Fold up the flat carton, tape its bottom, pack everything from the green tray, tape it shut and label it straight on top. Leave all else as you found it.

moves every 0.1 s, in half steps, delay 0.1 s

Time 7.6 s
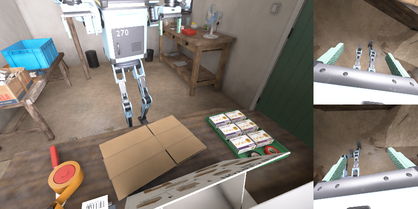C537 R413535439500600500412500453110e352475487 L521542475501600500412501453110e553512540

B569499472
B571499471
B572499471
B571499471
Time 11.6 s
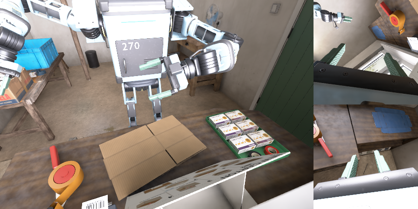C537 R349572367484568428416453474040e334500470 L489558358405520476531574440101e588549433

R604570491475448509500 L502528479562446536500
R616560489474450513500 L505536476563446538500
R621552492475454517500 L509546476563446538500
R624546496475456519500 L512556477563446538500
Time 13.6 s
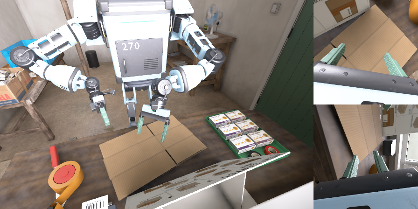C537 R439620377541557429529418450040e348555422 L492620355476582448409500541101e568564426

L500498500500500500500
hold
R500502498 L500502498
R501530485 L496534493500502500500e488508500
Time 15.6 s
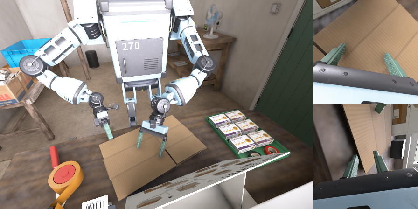C537 R443638367541558430529418450041e357564416 L489640352474581447410500544101e560573428

R505474485
R507466484
R509466482
R512464479
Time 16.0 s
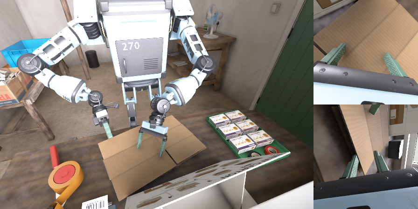C537 R443632365541558430529419449042e356561415 L490640351475581447410500543101e560573428

R514468477498500498490
R517486474
R517510474498500498482
R515528474
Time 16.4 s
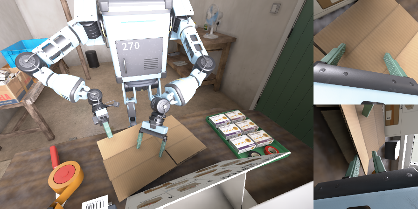C537 R446631362541558430529419450020e358561413 L490640351475581447410500543101e560573428

R513532475498500498481
R511522482
hold
hold
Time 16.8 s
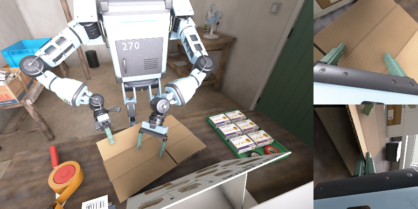C537 R447634359542556429529417452003e360564413 L490640351475581446410501543101e559573428

L499512506
L499476506
R505508497 L499432506502502500493e526464487
L495392497488508502500
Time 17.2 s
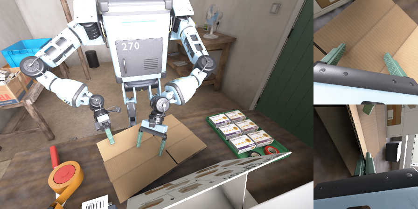C537 R448635358542556429528417452003e360564413 L489634352475581447410501543100e562570427

R500502500505500503500 L488384500475514505481
R500488498512500508500e504470479 L480382502457522509500
R503470493519500513500 L475372505443528509480
R504460489521500514500 L470376524438532506500
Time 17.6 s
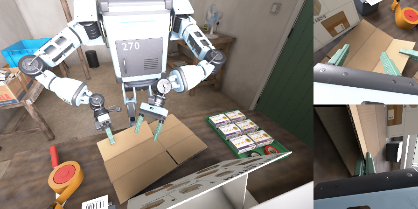C537 R448631358540562432531421446003e361559409 L485608352462561431417511555068e572566429

R504460489523500514500 L466388544439534500469
R505460487523500514500 L456424568447528488500e519518525
R507460486523500514500 L450460586454518475482e495526513
R507462484523502514500 L444504589464504462500e461536500
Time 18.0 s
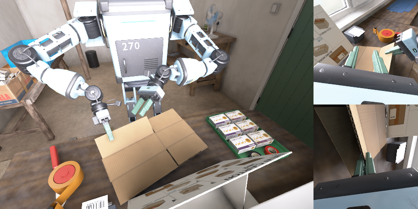C537 R449622355534575443538434435003e363548403 L477591366451536421432541561030e577569434

R507464484521502512500 L445538580474492452500
R506478489514500507500 L452560565479486445500
L463572550480482443500
L476578531483480444500e405538493
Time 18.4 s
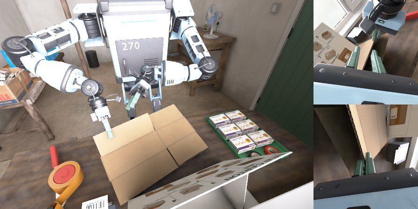C537 R451617353530581450541442430003e366541399 L467602380472536411451574546030e559578432

L485578517484482448500e414530497
L493576507482484451500e422526506
L497570507485484456500e429524510
R500502500 L499542504491490473500
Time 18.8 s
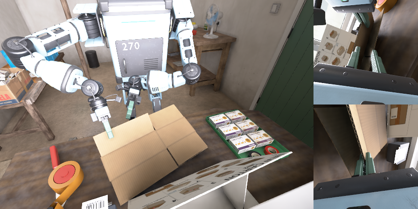C537 R451617353530581450541441430003e366541399 L465618383496529405477593530030e542584432

hold
hold
hold
L495514487504496501500
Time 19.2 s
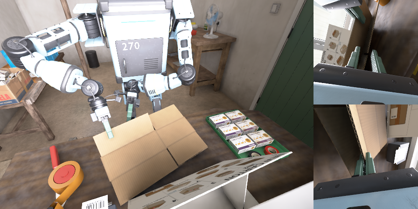C537 R451617353530581450541441430003e366541399 L465620383498528404480594528030e541585433

L490526471507494503500
L492528461507496503500
L496522458502498502500
L499518455
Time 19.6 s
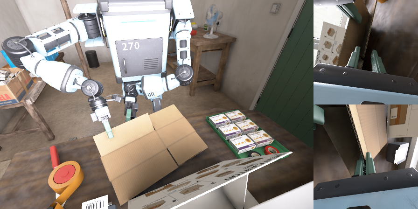C537 R451617353530581450541441430003e366541399 L464625375501531405478593530030e537585433

L501516455
L501514453
L500514457502500500470
L501510473
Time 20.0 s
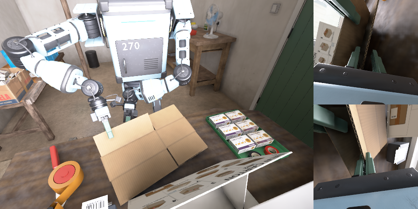C537 R451617353530581450541441430003e366541399 L464628365501532405478593530019e534584432

hold
hold
hold
hold
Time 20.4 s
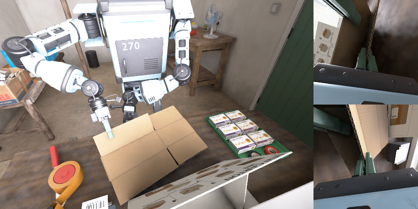C537 R451617353530581450541442430003e366541399 L464628364501531405478593530003e534584432

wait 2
R501494504504504499500 L499498506502502502500e509494494
R499464516512520487500 L506476521511512506500e548482484
R500434531520538476500 L513450536520524510500e588468480
R504418538521548473500 L522434547523528512500e603458483
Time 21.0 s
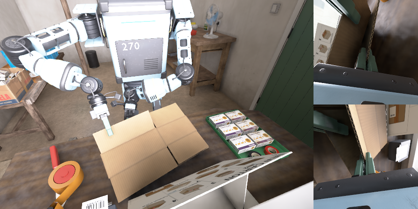C537 R450610357530582452525444421003e363540401 L465622368492537407478590538003e543581429

R507420544521550473500 L527434552525528511500e602454488
R509424545519550474500 L532436549524528509500e598450493
R513426542518550476500 L538436545522528506500e595444497
R517426544516548476500 L541436543519526504500e590438500
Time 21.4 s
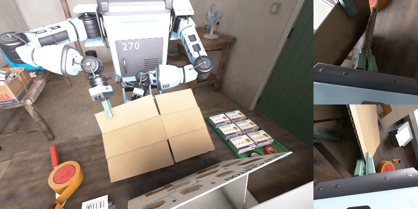C537 R453594366527584453484456412003e363536401 L471608378471551419482580557003e563570427

R521428543514550479500 L545434542519524504500e587432505
R522430540513550481500 L549434541521522504500e584426512
R526430538511548482500 L550434537521520502500e581422516
R527432535509548484500e551468469 L553436532518520500500e578416523
